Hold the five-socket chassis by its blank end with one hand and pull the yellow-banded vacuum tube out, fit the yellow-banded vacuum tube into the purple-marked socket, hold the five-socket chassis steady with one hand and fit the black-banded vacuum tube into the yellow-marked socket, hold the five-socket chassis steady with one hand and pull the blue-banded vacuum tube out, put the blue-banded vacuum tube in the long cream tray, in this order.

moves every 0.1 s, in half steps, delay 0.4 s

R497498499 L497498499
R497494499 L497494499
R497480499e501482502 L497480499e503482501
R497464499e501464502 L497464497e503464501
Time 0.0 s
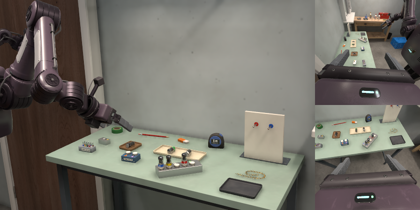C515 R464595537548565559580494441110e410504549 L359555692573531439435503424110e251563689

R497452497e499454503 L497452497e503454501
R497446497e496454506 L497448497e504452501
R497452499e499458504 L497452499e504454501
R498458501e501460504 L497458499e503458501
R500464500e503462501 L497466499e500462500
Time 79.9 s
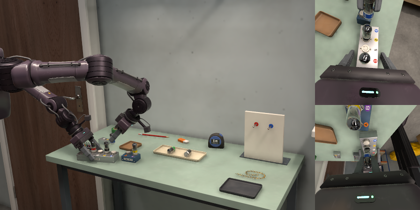C515 R445639627435574517475500403020e448550560 L427658630562577483474500403080e326567673

R529496509519492475500 L453452512
R531498511520490472500 L451452512
R534500512521490469500 L449450511
R534500512519490470500 L449450511
R534500512517490471500 L451450511
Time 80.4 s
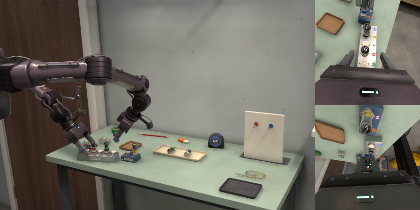C515 R450638629445580522481514403020e448549556 L420651632562577484474500403080e321563678

R534500512517488469500e497494486 L451450511
R534502512517488469500e497496486 L449450511
R534502512514488468500e497500491 L449452511
R535504509512490468500e500504487 L453452510
R535504509512490468500e497504491 L457456510
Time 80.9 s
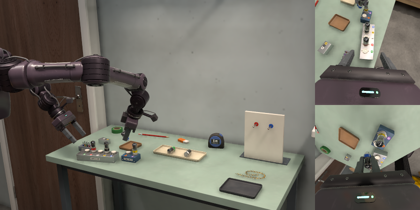C515 R460639632465588533497534406020e447549549 L407637635562576484475500403080e309553686

R535506509512488466500e497504492 L468468507
R534506512511488464500e499504492 L480482503
R534506512509488465500e499512496 L490490501
R535506509507488466500e499510498
R534508507505490466500
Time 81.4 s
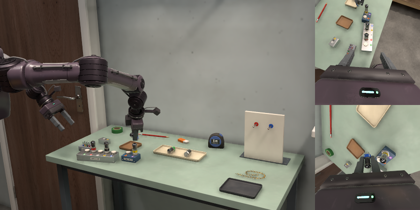C515 R470641636488590542520543412020e446549544 L395625638562576484475500403080e295544691

R533508510505490466500 L497500499
R533510510503488465500
R533510510502488463500
R533512510502490463500
R532512508500492464500
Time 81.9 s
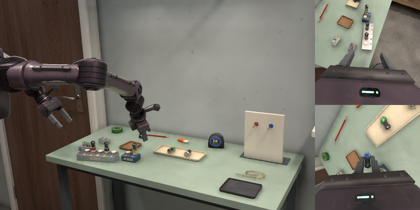C515 R480643639512587548543539419020e445551542 L393623639562577483474500403080e293542691

R534512507498492465500
R535512509498492465500
R532514508497492467500
R528512507498494469500e503518520
R520508504498496475500e501522516
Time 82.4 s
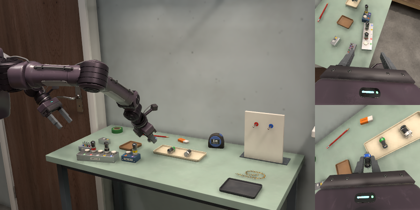C515 R489647641533580551560523424020e446552543 L393623639562577483474500403080e293542691

R509504501497496484500e501514508
R503498501
R500498500
hold
hold
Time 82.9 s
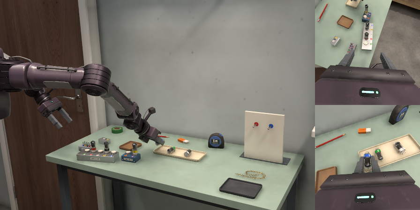C515 R499651643552568551569501428020e447556548 L393623639562577483474500403080e293542691

R503510503
R509522508
R510530509
R510530509
R504522505
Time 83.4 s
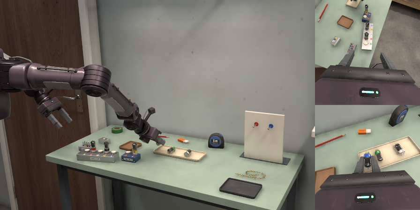C515 R499651644553567551570500428020e447557548 L393623639562577483474500403080e292542691

R498510501502500499510
hold
hold
hold
hold
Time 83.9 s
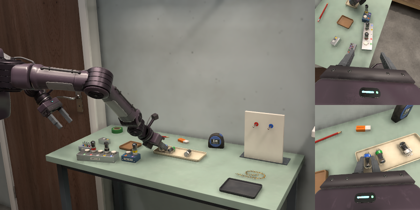C515 R502659646553567551570500428020e447560555 L393623639562577483474500403080e293542691

hold
R497498499
hold
hold
R494488496
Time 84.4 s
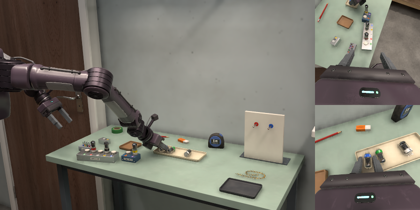C515 R502659646553567552570500428030e447561555 L393623639562577483474500403080e293542691

R489474493
R479456488499504504500
R467446484499506509500
R452444485500510517500
R442450486498514526540
R437456488498516530540
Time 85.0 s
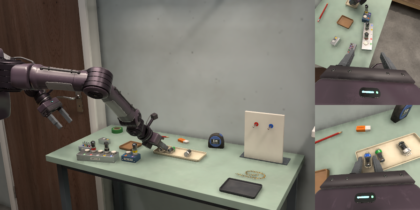C515 R501657645553567552570500428030e447560553 L393623639562577483474500403080e293542691

R435462488498518532540
R434466487496520531540
R434468487496522531540
R433472489496522531527
R432478487493522530500
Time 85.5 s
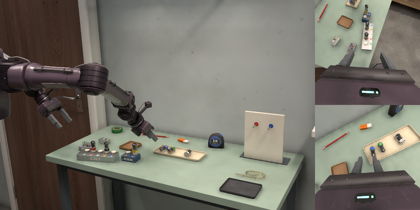C515 R488644641545577546561512421030e446554542 L393623639562577483474500403080e292542691

R432480487491522529500
R432484487491524529500e508486529
R432488487491524529500
R432492487490524527500
R432496487488524525500
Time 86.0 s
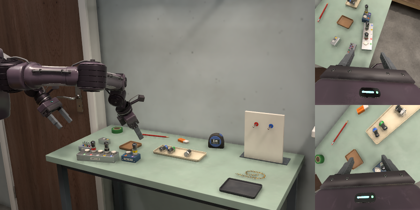C515 R471636638529589536539523411084e445552541 L393623639562577483474500403080e293542691

R434498487488524525500
R434502487488524525500
R433506485487524524500
R432510485484524522500
R432514487484524522500
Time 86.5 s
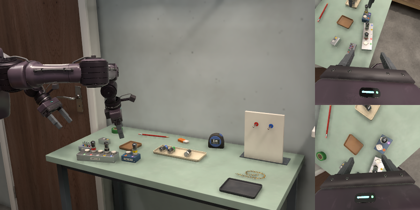C515 R453633635512597523512521403084e447550547 L393623639562577483474500403080e293542691

R439524489486522520500
R448534490488518515500
R463550491491512510500e501510529
R477558495496506506500
R489546499
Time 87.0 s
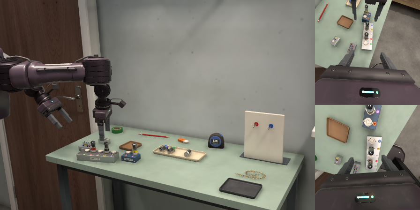C515 R435636631494599509485508402084e448550554 L393623639562577483474500403080e293542691

R496532499
R497514499
hold
hold
hold
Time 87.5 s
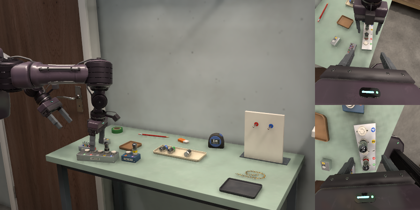C515 R427649630486599503474500403084e448554560 L393623639562577483474500403080e293542691

hold
hold
R498498501
hold
hold
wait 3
